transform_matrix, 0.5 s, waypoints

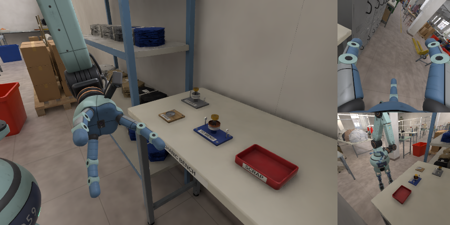R 314 -90 181, 33 -90 -27, -94 -35 2, 142, tips 0 -82 147, 71 41 147, -71 41 147. Base. Camera 370 -346 390, 13 88 -46, 99 -16 -3
matrix: 0.111 -0.937 0.331 0.314 -0.251 -0.348 -0.903 -0.090 0.962 0.017 -0.274 0.181; gripper: 0.142; thumb: 0.000 -0.082 0.147; index: 0.071 0.041 0.147; middle: -0.071 0.041 0.147
base: 0.000 0.000 0.000

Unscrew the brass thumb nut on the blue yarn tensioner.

matrix: 0.104 -0.942 0.318 0.340 -0.504 -0.326 -0.800 -0.060 0.858 -0.077 -0.509 0.183; gripper: 0.112; thumb: 0.000 -0.065 0.146; index: 0.053 0.031 0.146; middle: -0.053 0.031 0.146
